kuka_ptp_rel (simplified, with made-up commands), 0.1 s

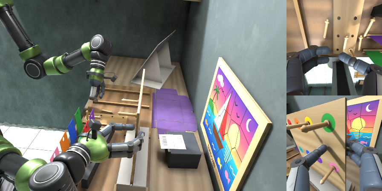R joints 41 20 87 94 -105 17, 636 -394 228, 91 41 0, 41 -91 0, 31, tips 0 -25 145, 12 23 147, -12 23 146. L joints -20 21 100 43 -111 114, 518 -12 96, 0 0 -100, -27 -96 0, 18, tips 0 18 130, 12 -17 130, -12 -17 130. Torso joints 585. Base. Camera 565 -845 614, 16 85 -50, 99 -13 9

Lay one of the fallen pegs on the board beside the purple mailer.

R: GRIP(30.2)
L: PTP_REL {A1 -0.37, A2 -0.09, A3 -0.22, A4 -0.18, A5 0.44, A6 0.03}
L: GRIP(18.4)
